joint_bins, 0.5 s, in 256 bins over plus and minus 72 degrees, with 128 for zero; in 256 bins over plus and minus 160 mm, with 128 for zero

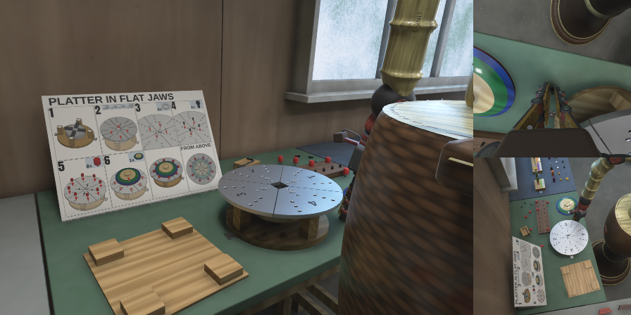R joints 27 6 85 81 90 9 42, 394 -140 843, 19 7 -98, -36 93 0, 10. Torso joints 409. Camera -98 412 1202, 85 -43 -32, -44 -90 3

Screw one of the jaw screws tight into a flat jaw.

130 122 103 158 117 128 132 18 128
